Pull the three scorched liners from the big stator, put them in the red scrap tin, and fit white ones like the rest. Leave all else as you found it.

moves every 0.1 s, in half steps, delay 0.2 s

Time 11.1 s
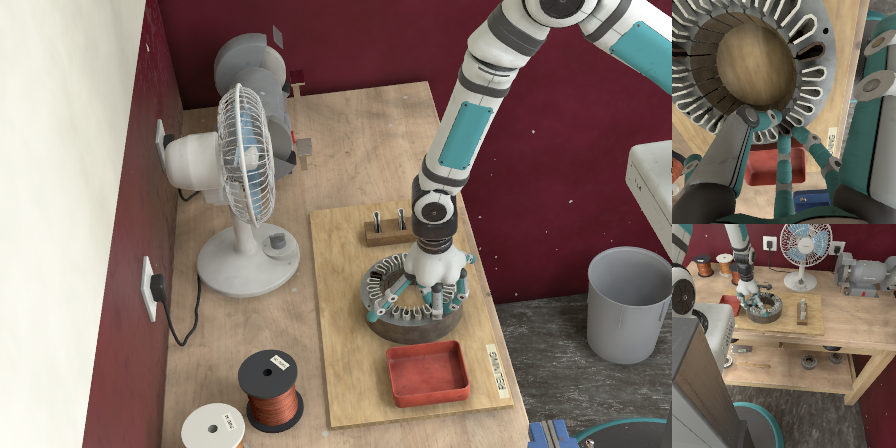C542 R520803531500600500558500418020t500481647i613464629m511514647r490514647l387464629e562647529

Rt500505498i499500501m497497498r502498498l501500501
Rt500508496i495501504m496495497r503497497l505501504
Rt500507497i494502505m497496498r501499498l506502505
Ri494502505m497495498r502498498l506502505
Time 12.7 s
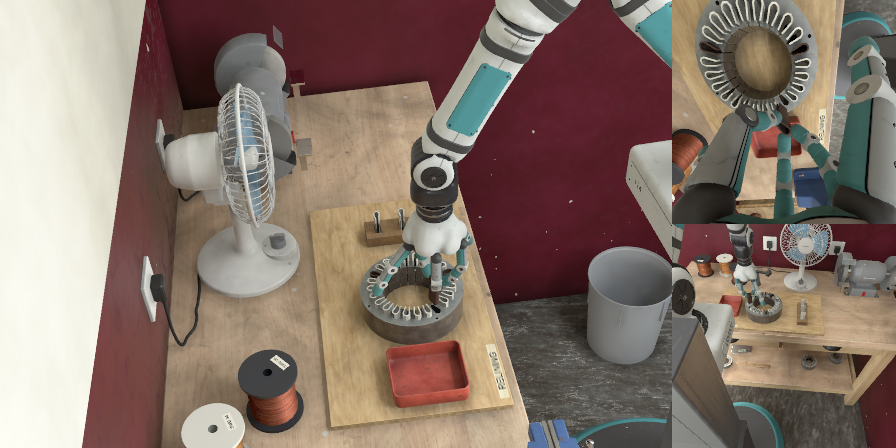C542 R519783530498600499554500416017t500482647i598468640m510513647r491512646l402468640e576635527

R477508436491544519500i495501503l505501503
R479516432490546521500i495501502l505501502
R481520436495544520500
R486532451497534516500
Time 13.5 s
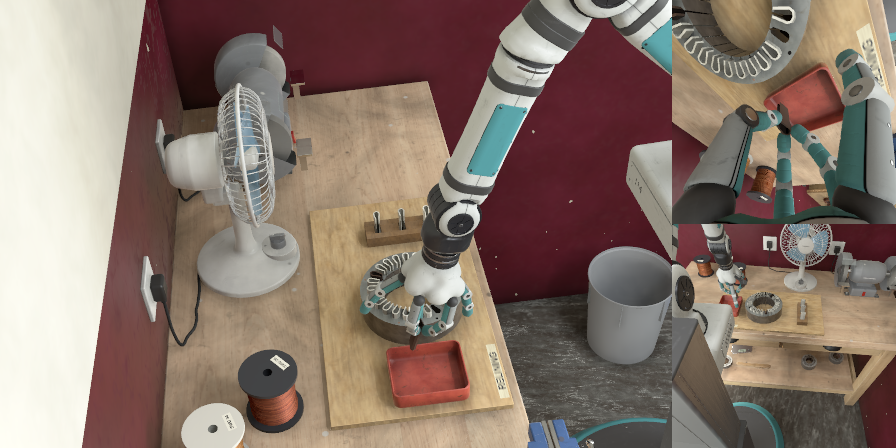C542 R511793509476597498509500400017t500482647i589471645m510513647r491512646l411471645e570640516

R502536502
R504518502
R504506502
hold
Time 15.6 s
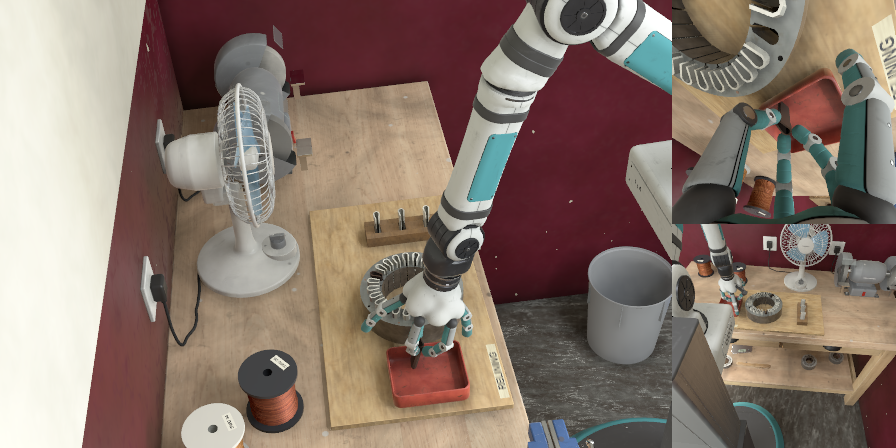C542 R511801510477597499508501400022t500479647i589471645m512515647r490514647l411471645e564646516

R496450502500504470500t500497500i514496492l486496492
R493454514500518474500i513496491l487496491
R490470529499536482500i509497492l491497492
R485486545499556490500i507498494l493498494
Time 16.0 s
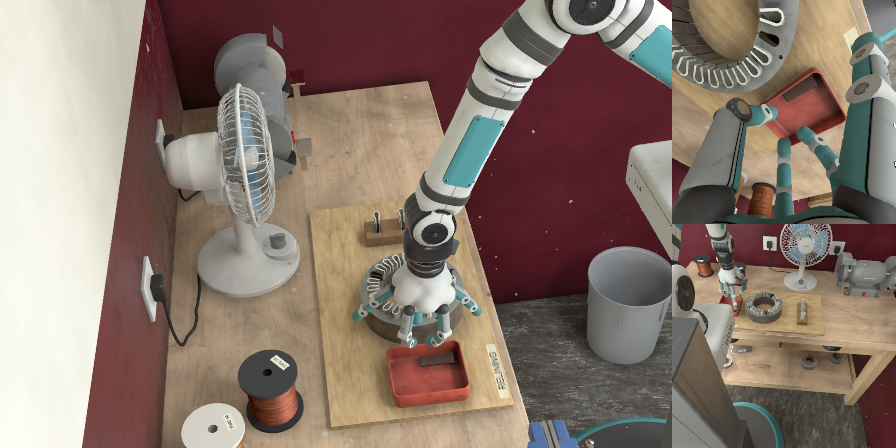C542 R511792510495600499502500400036t500474647i605466636m515521647r485521647l395466636e567643517

R478494559500574496500i504499496l497499497
R475498566500586498500l496499496
R475498570500592500500
R475498570502592500500
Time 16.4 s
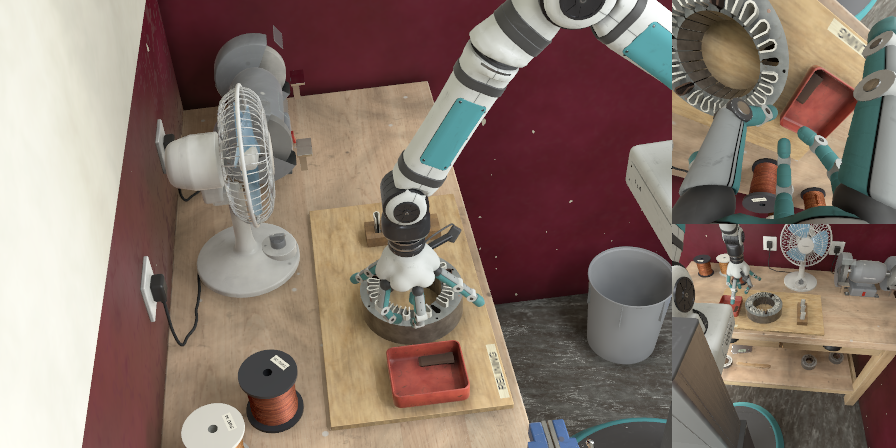C542 R506791522500600500452500412036t500474647i612464630m516521647r485521647l390464632e565645523

R475500570502592500500
R475500570500594502500
R475498570500594502500
R475498568500592500500
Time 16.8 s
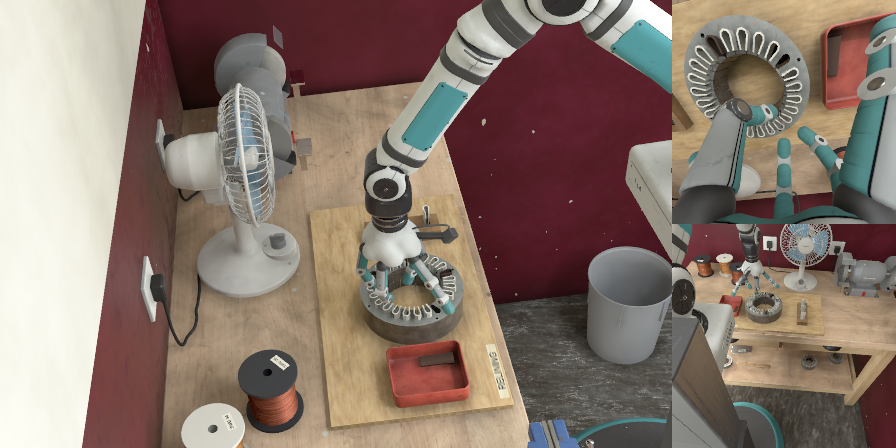C542 R500791537500600500406500465036t500474647i612464629m516521647r485521647l390465632e563648531

R475500566500586500500
R482512555500572500500
R487520541502556500500
R492526523502534500500
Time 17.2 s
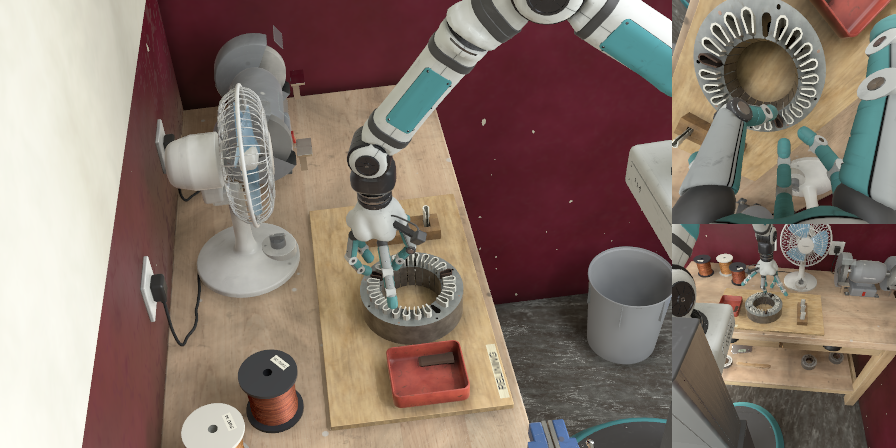C542 R495792551500600499404500527036t500474647i612464629m516521647r485521647l390465632e560652538

R497522510500514502500
R502512502
hold
R502500500502500500500
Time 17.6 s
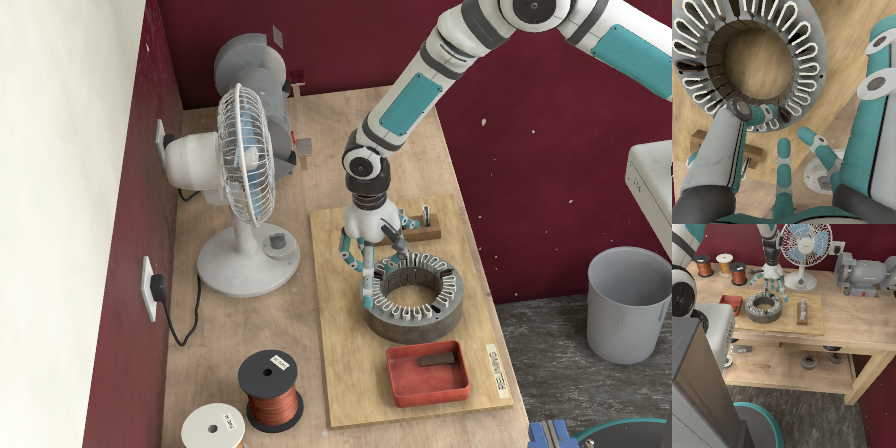C542 R493797554500600500409500542036t500474647i612464629m516521647r485521647l390465632e558656540

hold
hold
hold
hold
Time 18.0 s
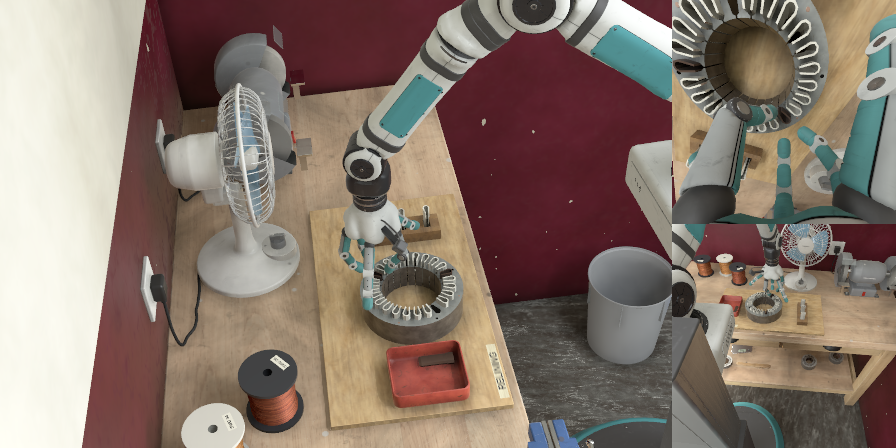C542 R493797554500600500409500542036t500474647i612464629m516521647r485521647l390465632e558656540

hold
R502498498
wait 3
R502504500t500502499m499499499r501499499l497499497
R502512500t500505498i498501502m497496498r503496498l499499499
R502518500t500501500i501500500m499499500r501499500l497499497
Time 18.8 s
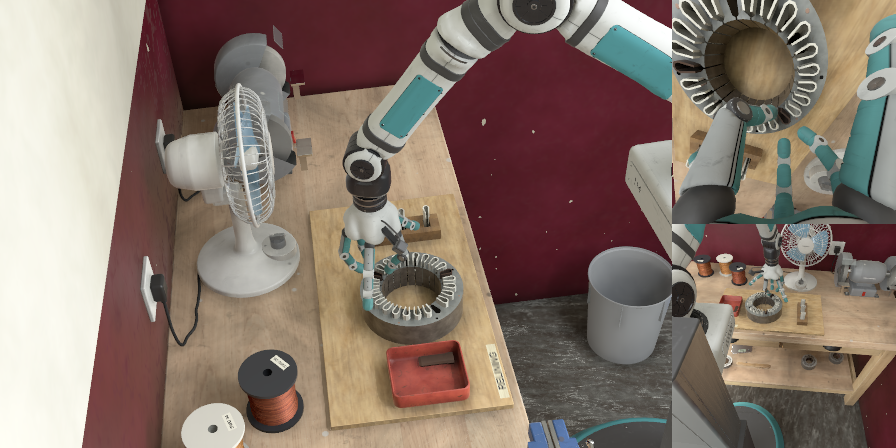C542 R493797554500600500409500542036t500474647i612464629m516521647r485521647l390465632e557656540

R502518500t500503499i498500502m498498499r502498499l498499498
R502516500t500504498i494502505m497497498r502497498l502501502
R502514500t500500501i501500499m500500501r500500501l497499497
R502508500t500502502m499498502r501499502
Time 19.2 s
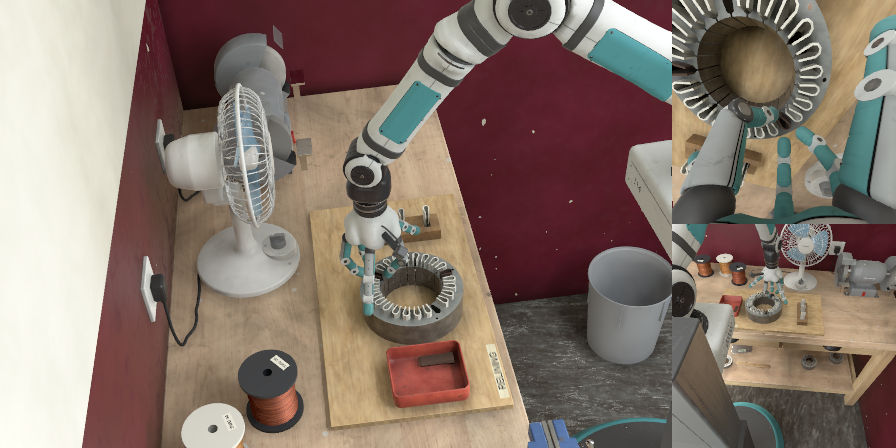C542 R493801554500600500409500542030t500477646i612464630m514519646r487519646l390464632e556659540

Rt500501502m499499502r500499502
Rt500504500m497496500r502497500
Rt500506500m496495500r503495500
Rm497495500r503496500
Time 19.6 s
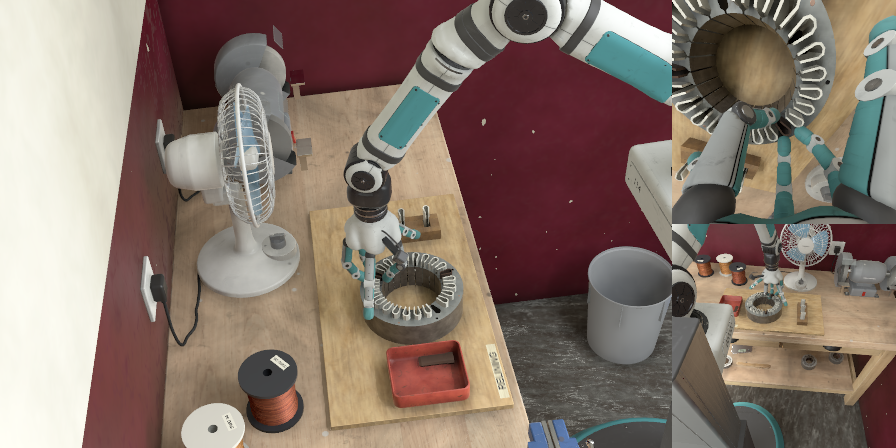C542 R493803554500600500409500542026t500480647i613464629m512517647r487517647l390464631e555660540

R502500502t500501500m497495500r503496500
Rt500499499m500500499r503495500
R502500500t500505498i499500501m497497498r502498499l498499498
Rt500510496i495501504m495495496r503497497l501500500
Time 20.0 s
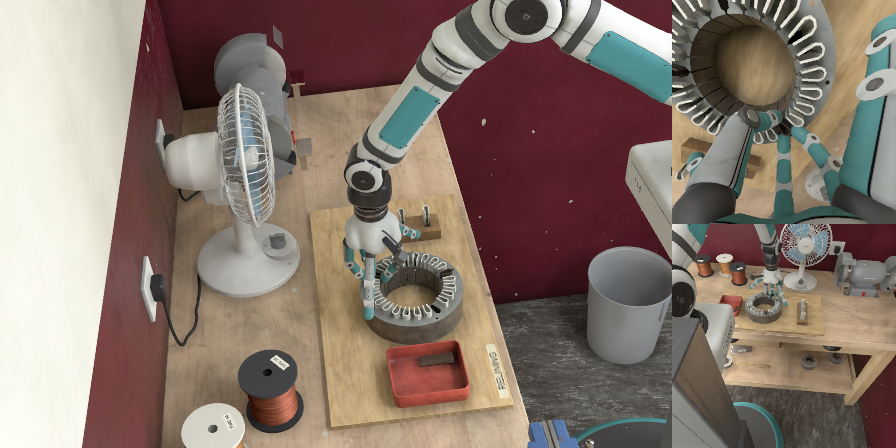C542 R493803554500600500409500542019t500482648i613464629m510513648r490514647l389464631e555660540

Rt500511496i494501505r503497497l505502504
Rt500507497i494502505m496496498r502497498l506502505
Ri494502505m496495497
R502498502i494502505r503496497
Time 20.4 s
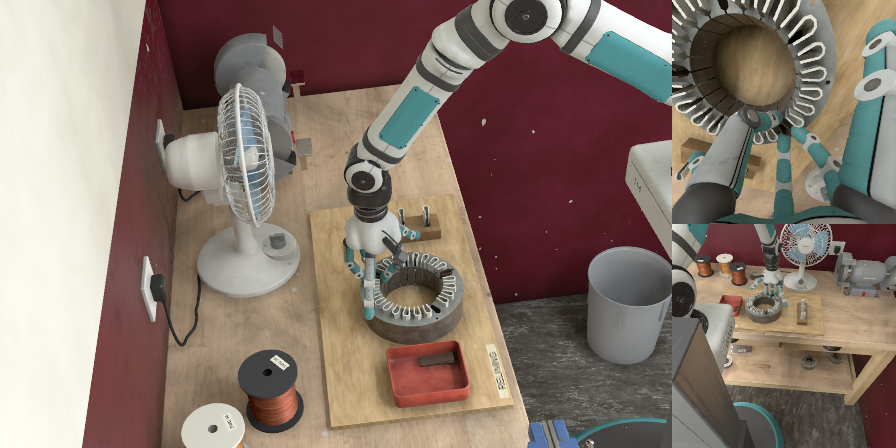C542 R494803553500600500409500542017t500484647i609465633m510513647r490513647l395466636e555660540

R502492502i494502504l499500499
R502484502i494502504
R502478500i494502504l499500499
R502472500i494502504m495495497
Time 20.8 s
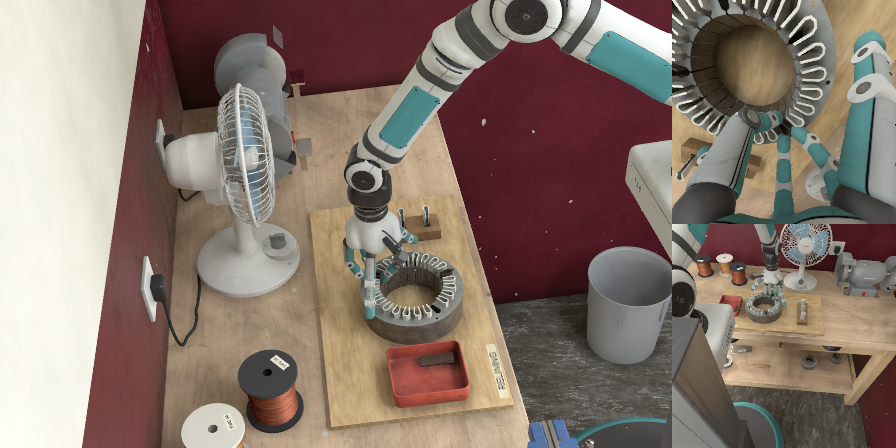C542 R494802554500600500409500542017t500484647i602467638m510513647r490513647l399467639e556659540

R502458500
R502442500
R502430500i497501501r505497498l497499497
R502430496498502500500i499500500m496495497r504498498l496498497
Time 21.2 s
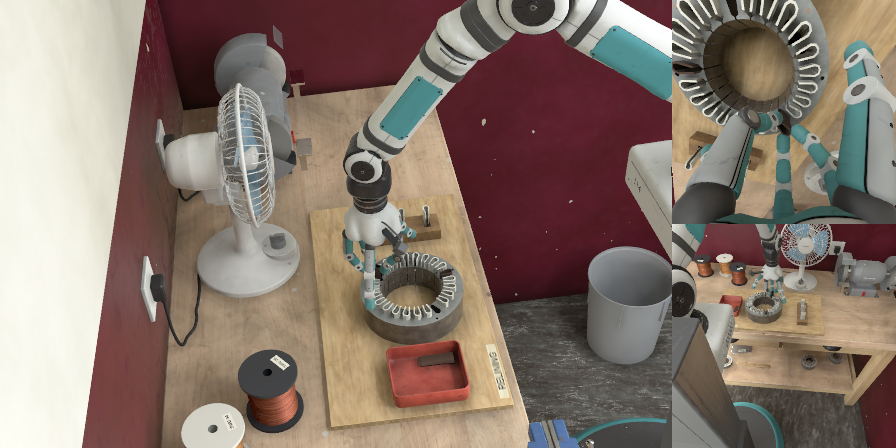C542 R494795554500600500409500542017t500484647i596469642m510514647r490513646l402468641e559653539

R509448483496508500500i501500499l495498496
R515470463496518502500
R523488439494530504500t500505497i502499499
R530498420492540505500
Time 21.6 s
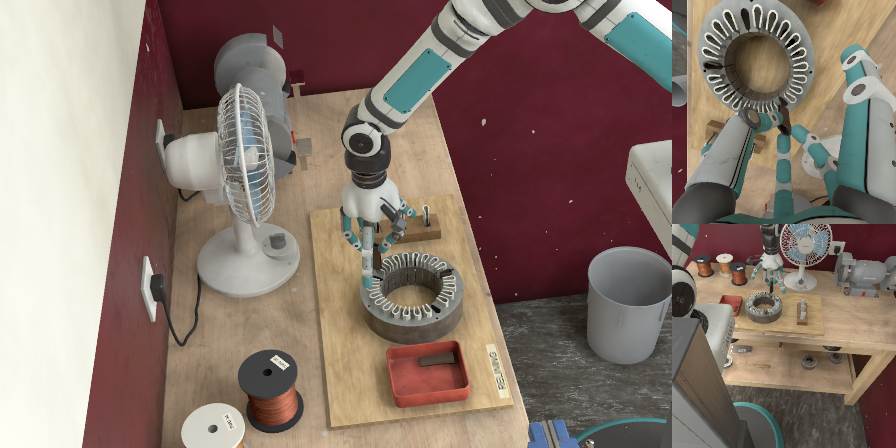C542 R495782551499600499411500546017t500484647i594469642m510514647r490513647l401468641e565646537

R537504406491546507500
R542504399491550507500t500506497i499500501m495494496r505497497
R542504395491550509500t500507497i497501502l497499498
R542506397491550511500i496502502m494493496
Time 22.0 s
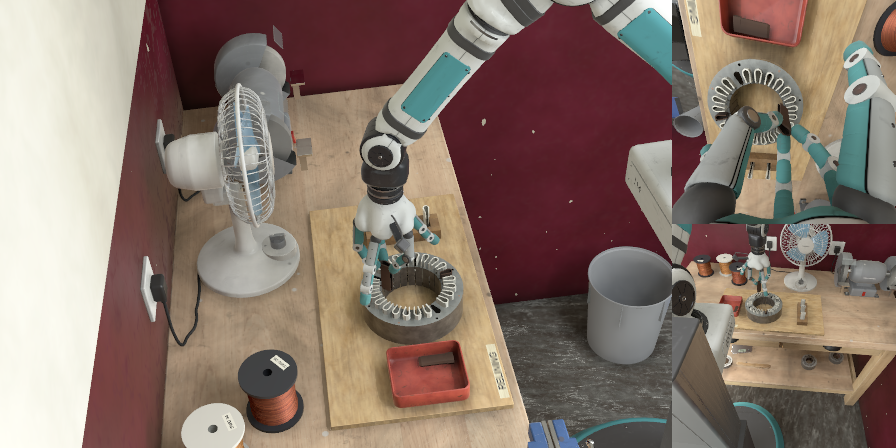C542 R501782533494600495430499571017t500484647i596469641m510514647r490513646l401468641e570640529

R539506401493550510500i496502502l498500499
R537504404493548510500i496501502
R532506420495538510500i497501501l501500500
R527508440495530508500
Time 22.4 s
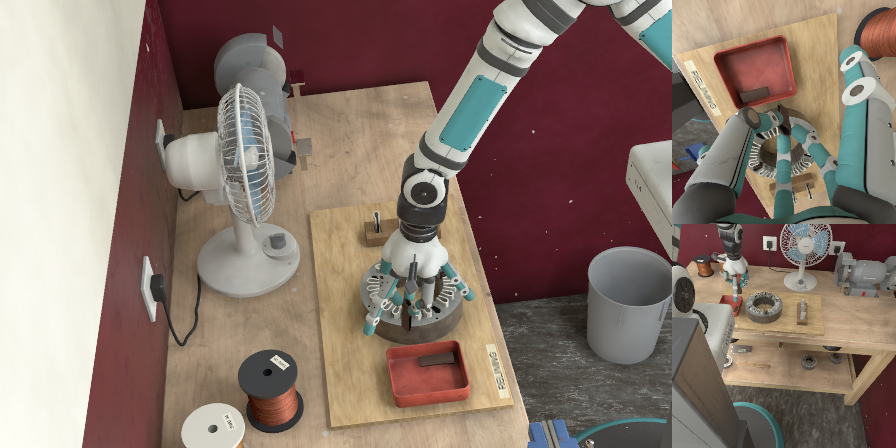C542 R509784510484599494461499592017t500484647i592470644m510514648r490513646l399467640e575636518

R522510449496526506500
R517518459498522504500r505497498l504501502
R514534471500516504500l506502503
R509542481500510504500t500505498i502499499m495495497r504498499l505502503
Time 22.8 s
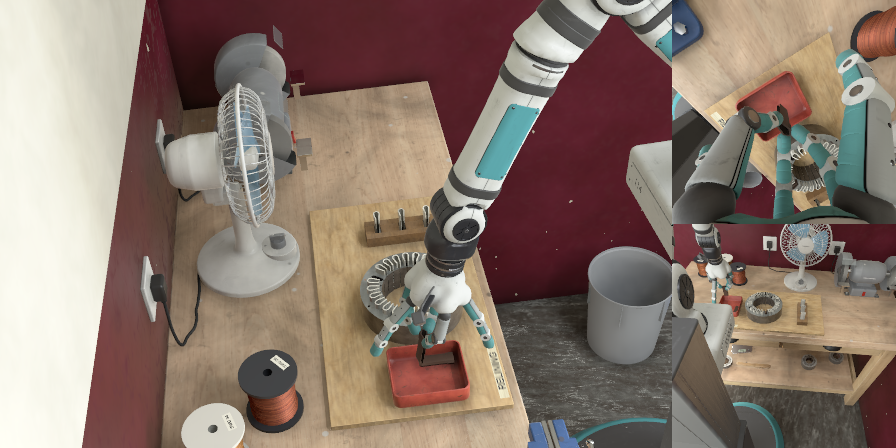C542 R514786496477597496483500599017t500484647i589471645m510514648r490513646l401467640e576636510

R507542490498506502500i504499498m494495496
R502540498i505498498l499500500
R502538502i505498498
R502534502
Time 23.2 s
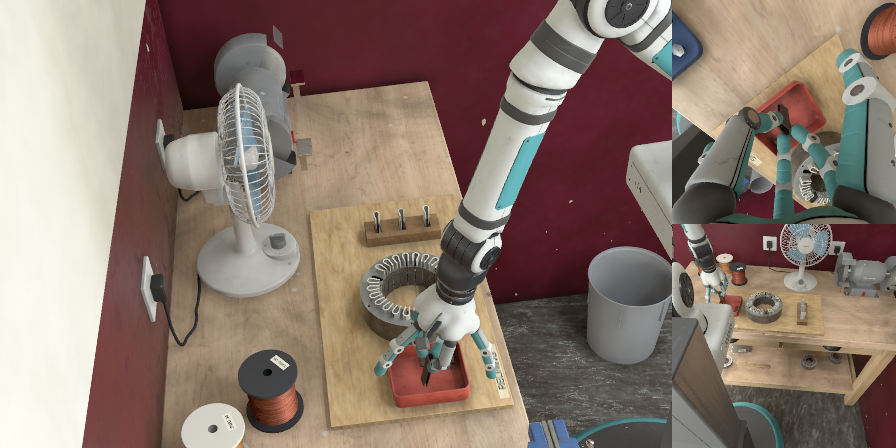C542 R515795492476597497490500599018t500484647i591470644m510514648r490514647l406469643e570642506

R502526502m495494496l499500499
R502514502
hold
hold
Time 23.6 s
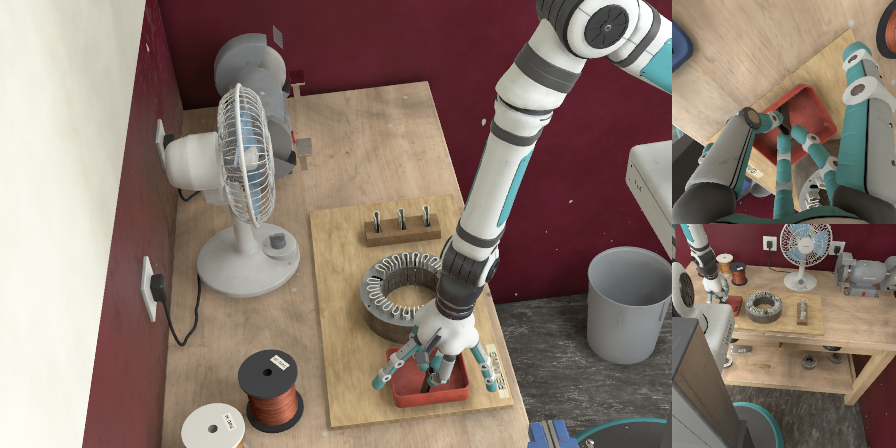C542 R515802492476597497490501599018t500484647i596469642m510514647r490514647l405469642e566646505

hold
hold
hold
R504500504
hold
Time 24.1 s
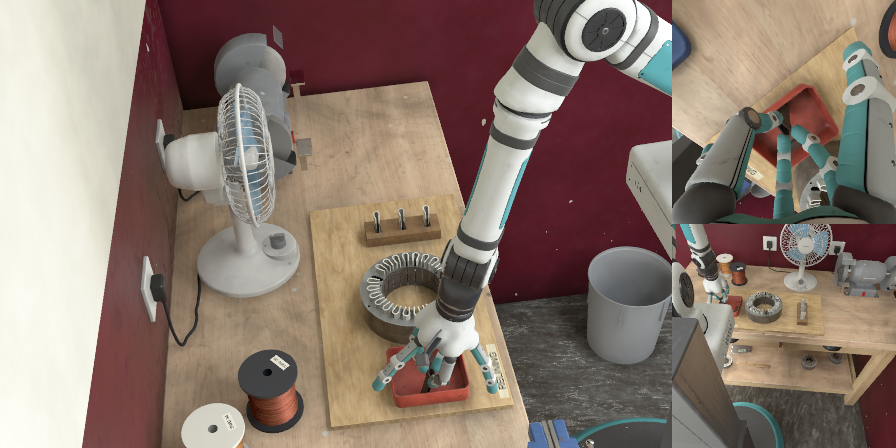C542 R515802492476597497490500599018t500484647i596469642m510514647r490514647l404469642e566646505

hold
Ri501500499r505497497
hold
Rt500504498m496496497r504498498
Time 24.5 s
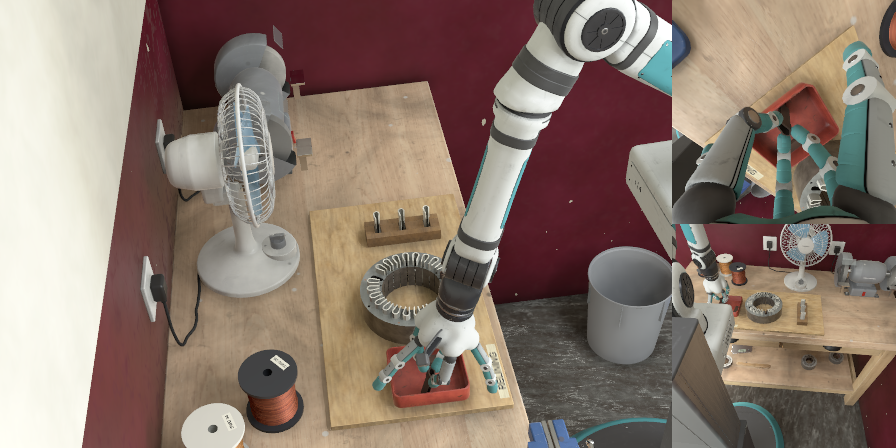C542 R515802493476597497490500599018t500484647i596469642m510514647r490514647l404469642e566646505

R502498502t500501499i500500501m498499499r501500500
Rt500499500i499500501m500501500r500501501
R502496502i499500501r499501500
Rt500499500m500501500r499501500
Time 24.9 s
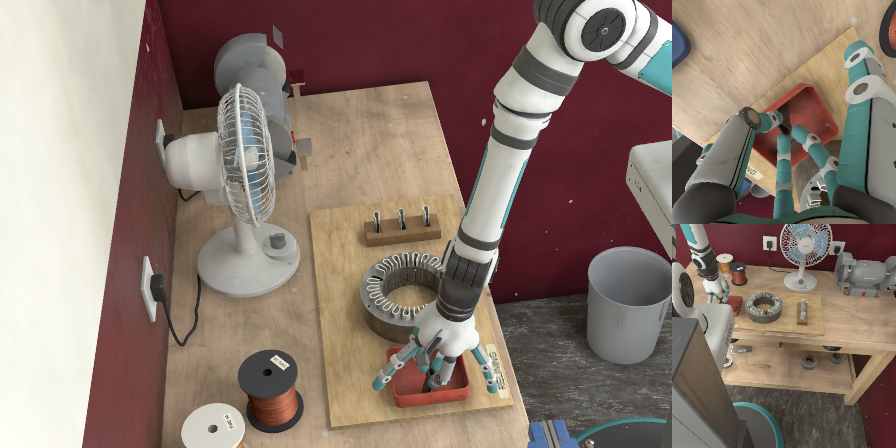C542 R515802493476597497490500599019t500483647i597468641m511514647r490514647l404469642e566646505

Rt500499500m500501500r499501500
Rt500497500m502502500r498503500
Rt500494499i505498496m503504499r497505499l494498497
R502498502500500500500t500492499i510497493m504506499r496506499l489496493
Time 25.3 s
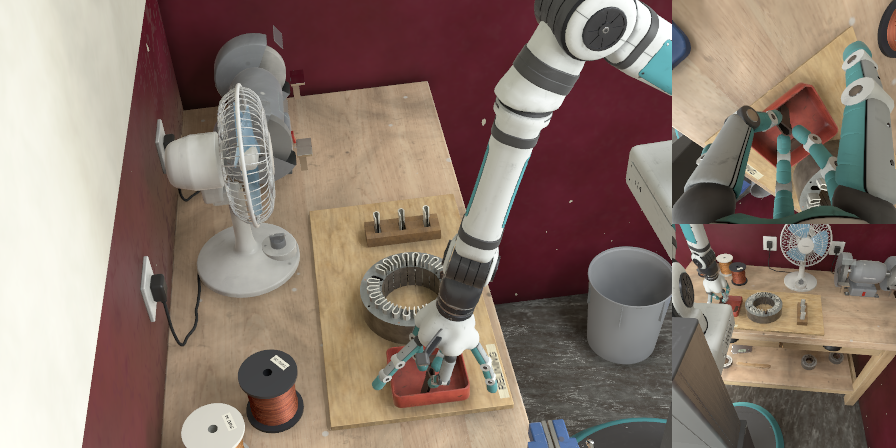C542 R515802493476597497490500599022t500482647i596469642m511516648r489515647l404469642e566646505

Ri512496492l488496491
Rt500497500i511497492m502503500l494498495
Ri508498494l496499497
Ri505499496
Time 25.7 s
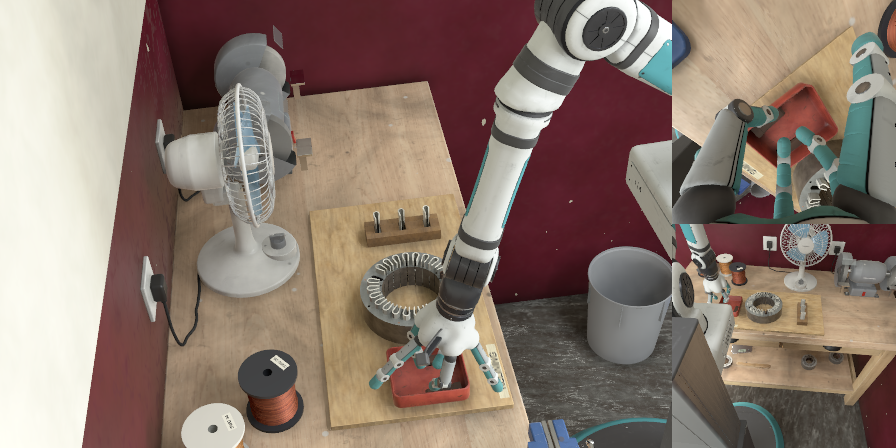C542 R515802493476597497490500599035t500474647i606465635m515521647r485521646l394465635e566646505

Rl496499497
R504496504500500498500l495498496
R502494504500500496500i501499499
R502492502500500494500l497499497
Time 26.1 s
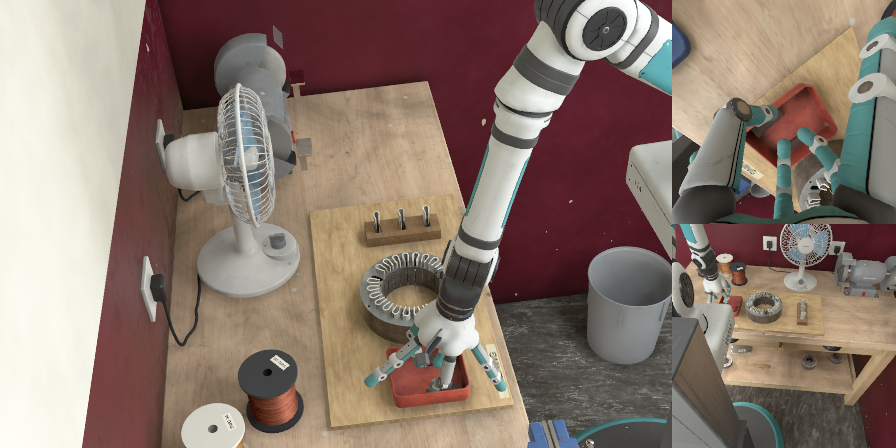C542 R515802493476597497490500599037t500474647i612464630m515521647r484521646l390465632e566646505

R502488502501500492500
R500484502501500490500
R500478502501500486500
R502466506502502478500
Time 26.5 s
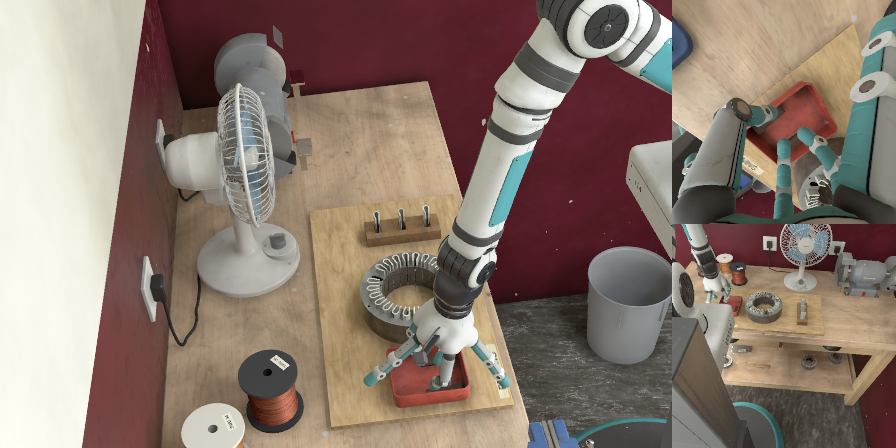C542 R515800493480598498490500600037t500474647i613463629m515521647r484521646l387463629e567645506

R501456512502508472500
R504462530500518478500
R510478551499532486500
R514490575500546494500
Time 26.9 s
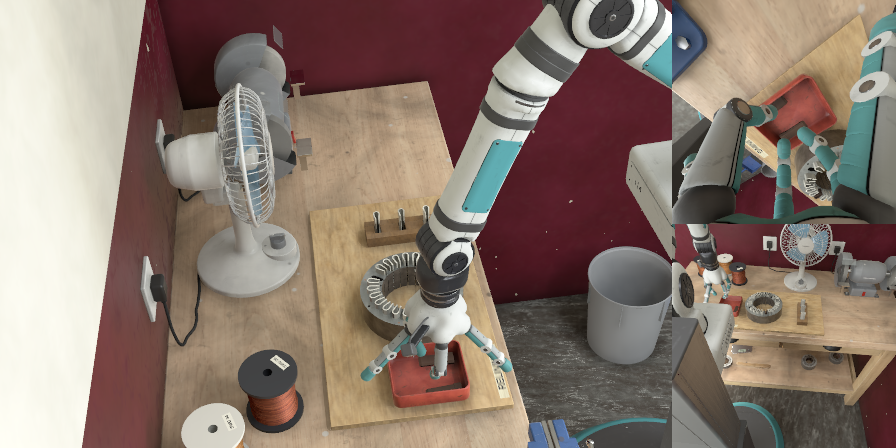C542 R516793495496600500494500600037t500474647i613463629m515521647r484521646l387463629e569642509

R519496594500558498500
R522498606500566500500
R522498610500568500500
R522498610502568500500
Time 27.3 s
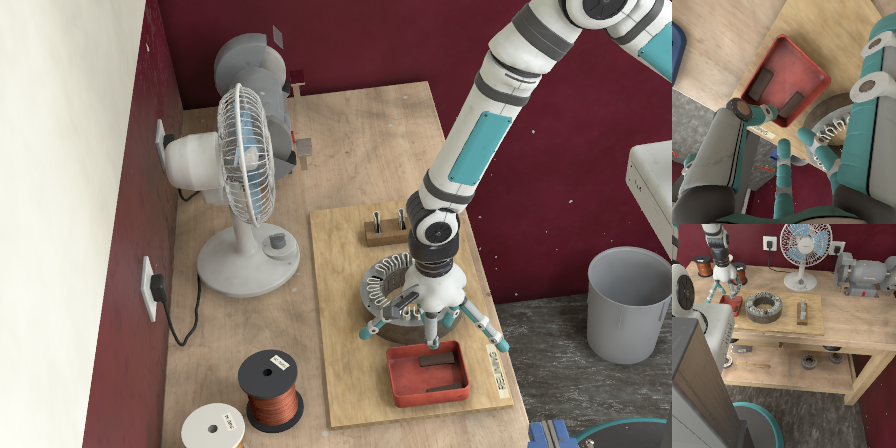C542 R519791512500600499531500595037t500474647i613463629m515521647r484521646l387463629e570640519

R522498608502568500500
R520498606502568500500
R521502602500564500500
R518512586500552500500
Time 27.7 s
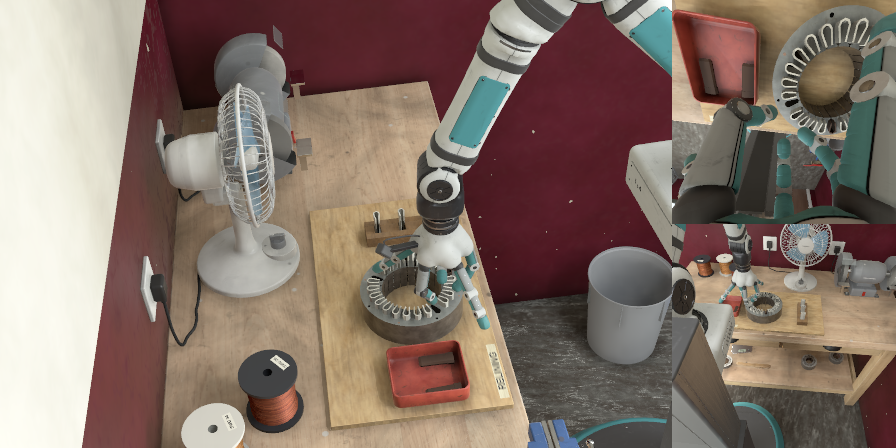C542 R523791535500600499574500567037t500474647i613463629m515521647r484521646l387463629e572638532

R513522563502538498500
R507526535502522498500
R503524514502510500500
hold
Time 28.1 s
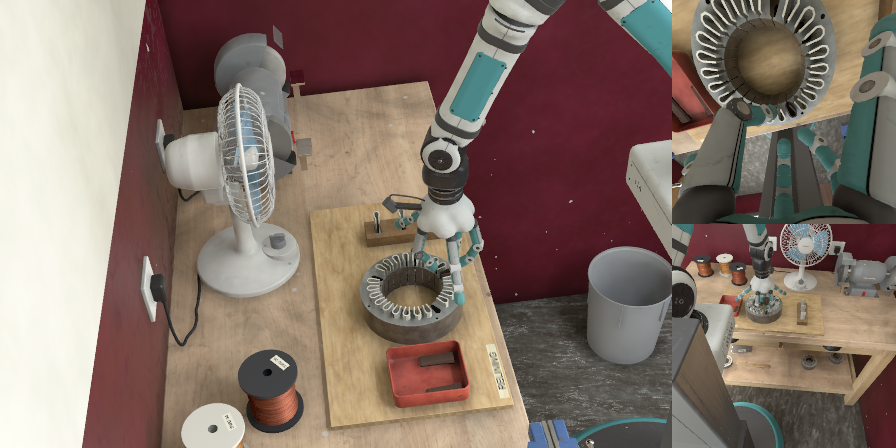C542 R526794552501600499593500536037t500474647i613463629m515521647r484521646l387463629e570641540

R504502500
hold
hold
hold
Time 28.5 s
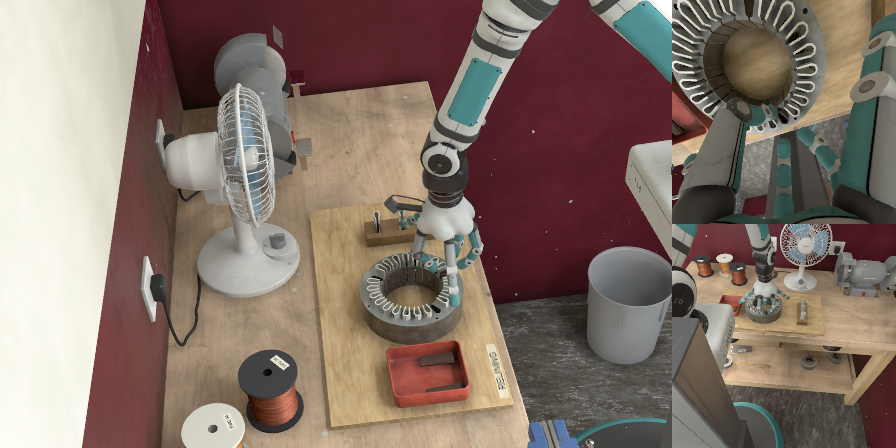C542 R526797553501600500594500534037t500474647i613463629m515521647r484521646l387463629e569642541

hold
R500498500
R500498498
hold
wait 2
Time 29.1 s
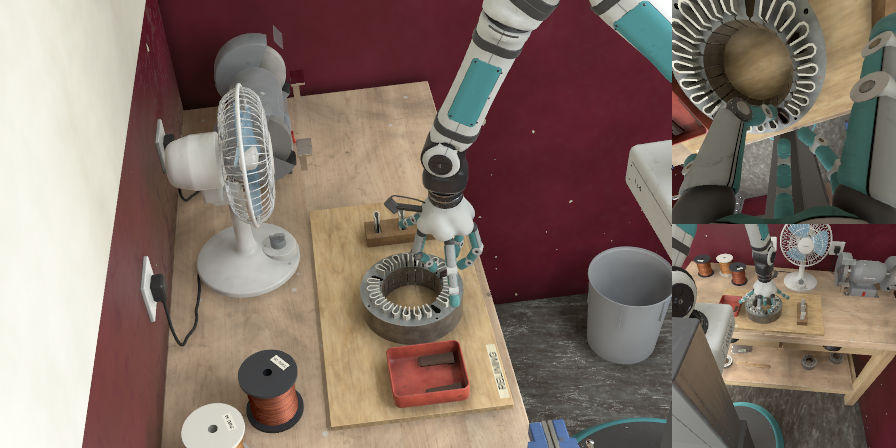C542 R526797552501600500594500534037t500474647i613463629m515521647r484521646l387463629e569643541

R502506500m500499500
R502512500t500504498i499501501m498497498r501498499l502500501
R502518500t500502500i500501500m499499500r500499500l500500499
R502520502t500501500m499499500l499500500
R502518502t500503499i498501502m498498499r502498499l501501502
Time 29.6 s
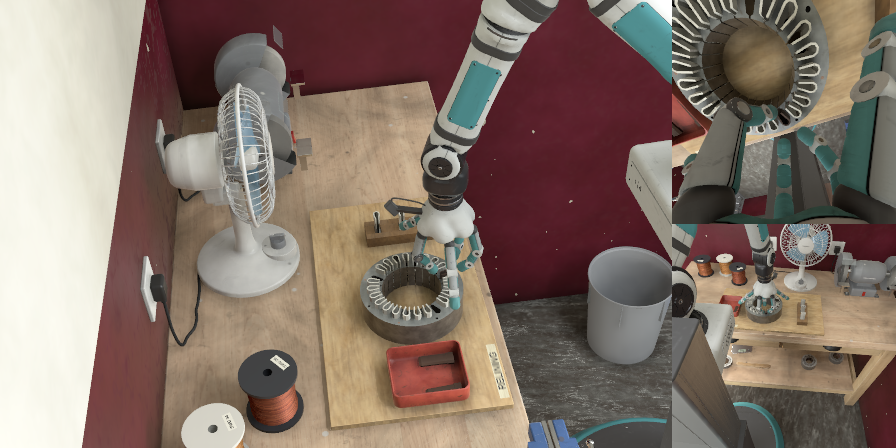C542 R526799552501600500594500534034t500476646i612464630m514520646r485521646l388464630e567644541

R502514500t500501500i501499499m500499500r500500501l499500500
Rt500504501m498497501r502498501
R502502500r502498501
Rt500504500m497496500r503496500
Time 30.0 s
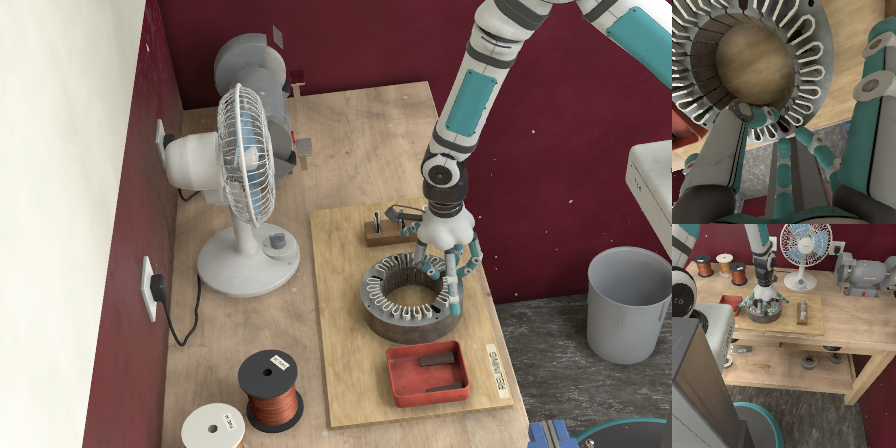C542 R526803552501600500594499534031t500477646i612464630m514519646r485520646l388464630e565647542

Rt500506500m496495500r503495500
Rm497495500r503495500
Rt500500499m497495500r503495500
Rt500499499m499499499r504495499
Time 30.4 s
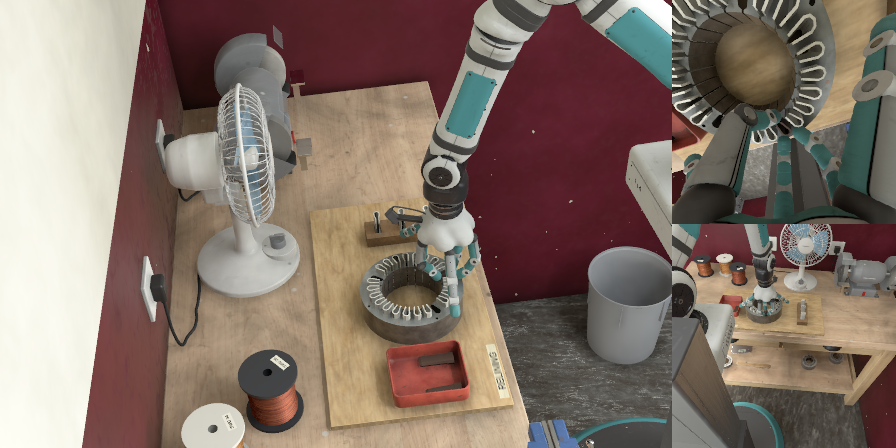C542 R526803552500600500594500534021t500482647i613463629m511515647r488516647l387464629e565647542

R502500500r503497499
Rt500507498i499500501m497497498r502498498l501500501
Rt500510496i496501504m496495497r502498497l504501503
Rt500508497i494502505m496495498r501498498l506502505
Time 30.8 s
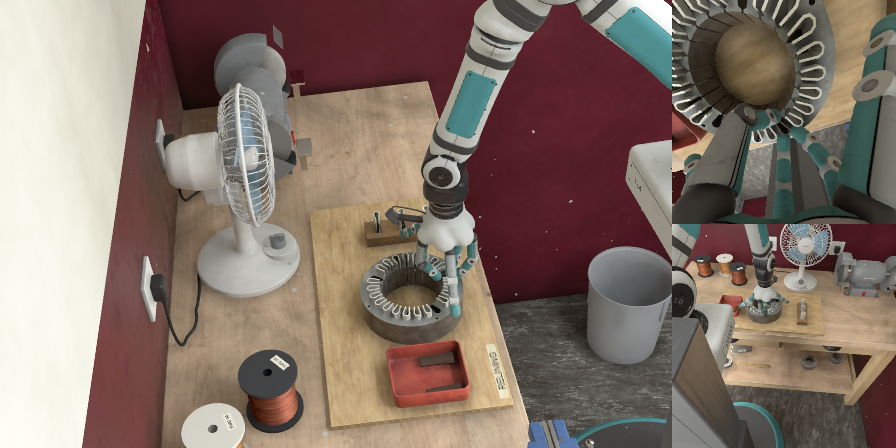C542 R526803552501600500594500534019t500480647i613463629m510513647r490513647l387464629e565647542

Ri494502506r502497498l506502505
R502498500i495502504r503496498l506502505
R502492500i494502505l506502505
R502484500i494502504m497494497l506502505
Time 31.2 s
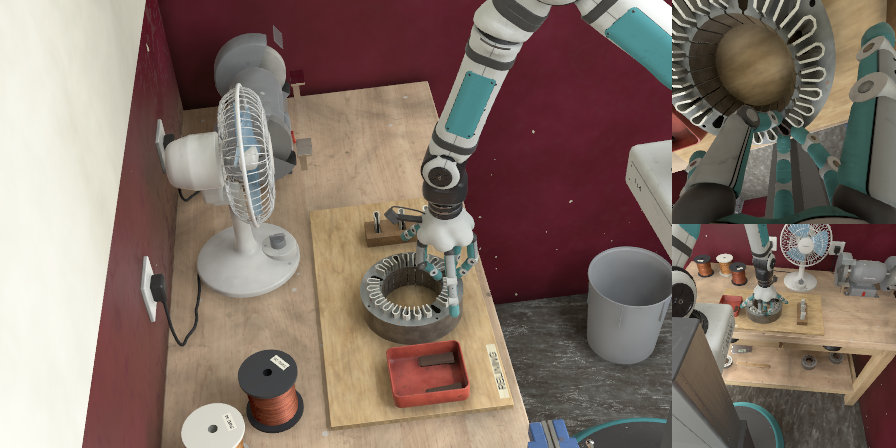C542 R526803552501600500594500534018t500483647i607465634m510513647r490513647l393465634e565647542

R502478500l505502503
R502472500l502501502
R504456500i496502503m496495497
R502438500i494502503m495496497l502500501
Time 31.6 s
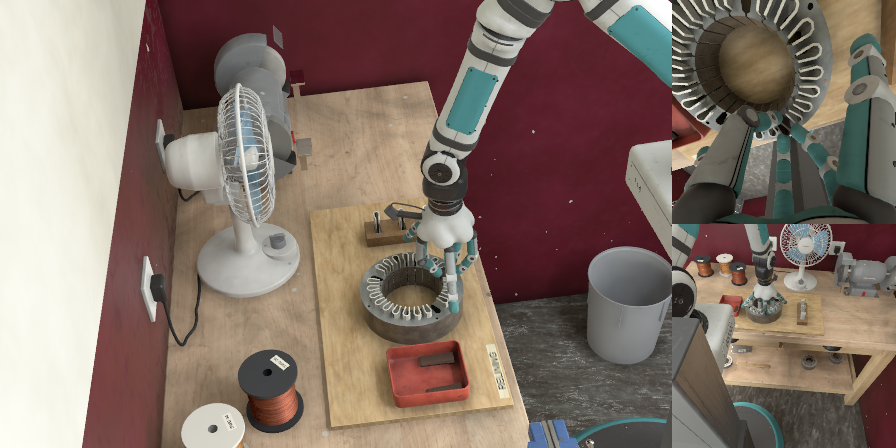C542 R526799552500600500594500534017t500483647i600467639m510512647r490513647l400468640e568644541

R502428498i495502503r504496498l499499499
R500430494498496500500t500506497r504496497
R497452480496484500500i498501501r505495497l496499497
R495474464496470498500t500507497i497501502m495495496r505495496
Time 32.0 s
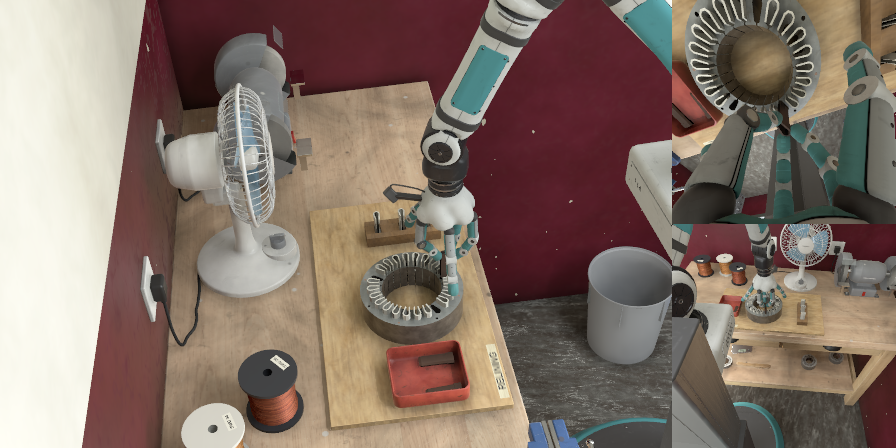C542 R526786552500600500594500535017t500483647i595469642m510512647r489514647l402468641e578635538

R490492439492454493500i496501502l498500499
R486502419490440493500i496501502l498499499
R483508402489428491500r505495497
R482506392489422489500
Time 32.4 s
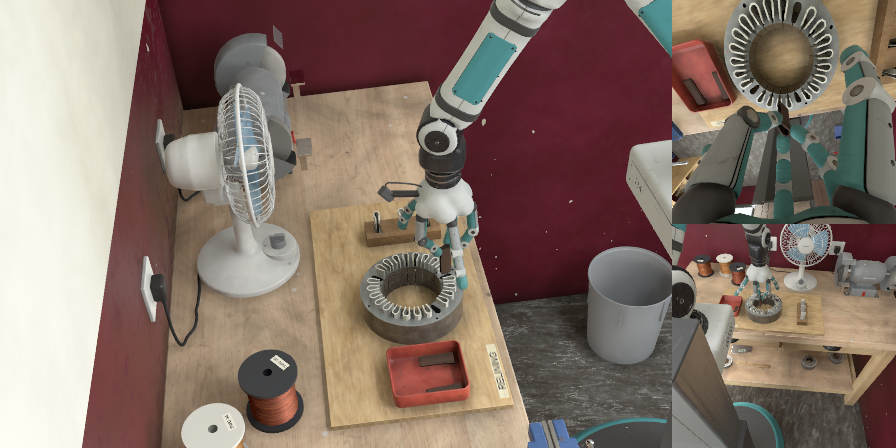C542 R524781542504600496581499559017t500483647i592470644m510512647r489513646l402468641e577634533

R482506388491418487500
R482508388493418485500
R483510400495428486500m494495497l501501501
R486516417497440488500
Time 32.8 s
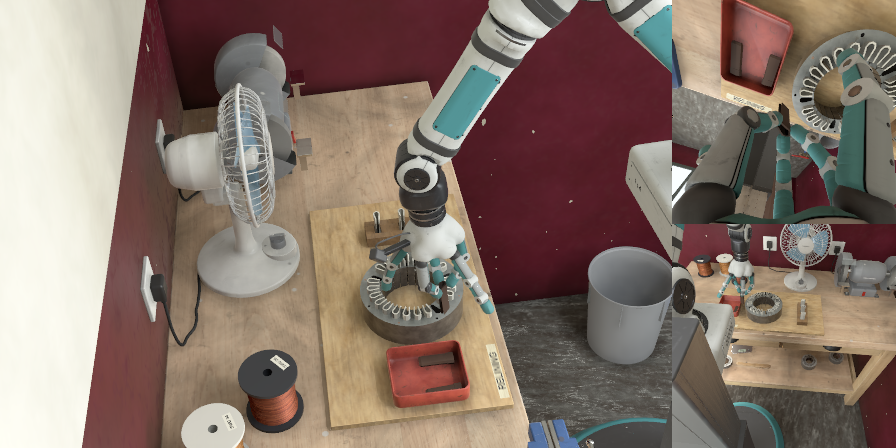C542 R521783518516599495534499594017t500484647i590471645m510512647r489513647l400467640e570640521

R492532441497456492500
R497548466498472496500
R499558486498488498500
R500560496
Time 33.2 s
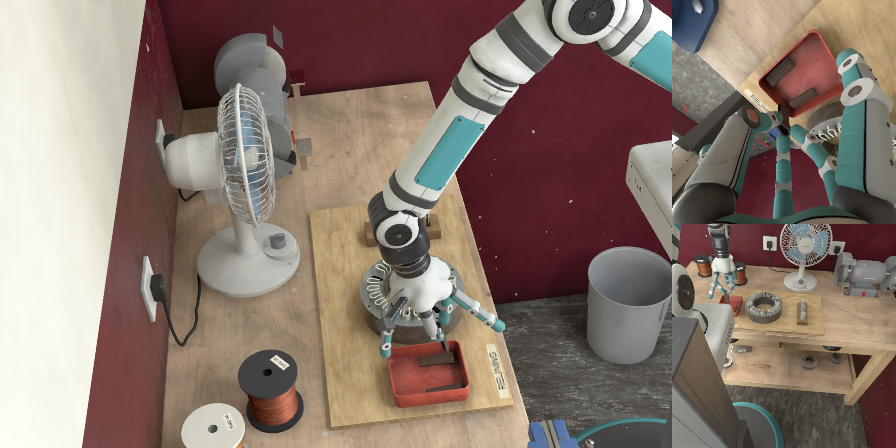C542 R518789502525597502493499600017t500484647i590471645m509513647r489514647l401468641e563648511

R502550502
R502534502
R502516502500500502500
hold
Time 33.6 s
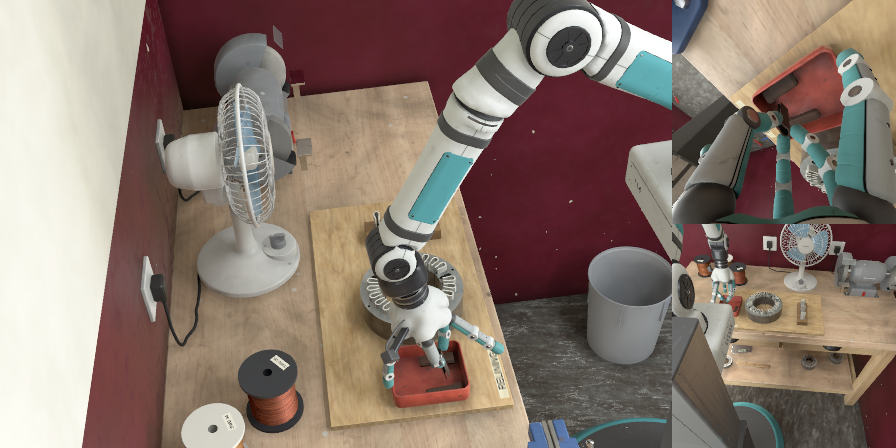C542 R518801500526597503490500600017t500484647i590471645m509513647r489514647l401468641e557656510

Ri499500500m494495496r506495496
hold
hold
hold
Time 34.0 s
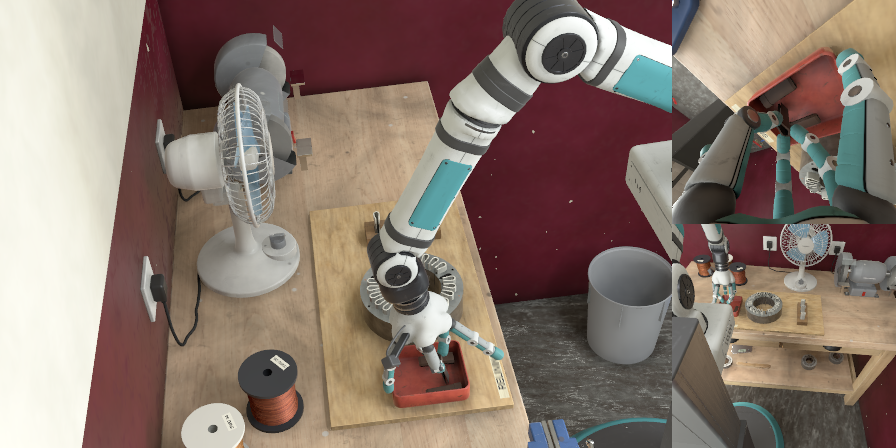C542 R518802500525597503490500599017t500484647i589471645m509513647r489514647l401468641e557656510

R502498504
hold
hold
hold
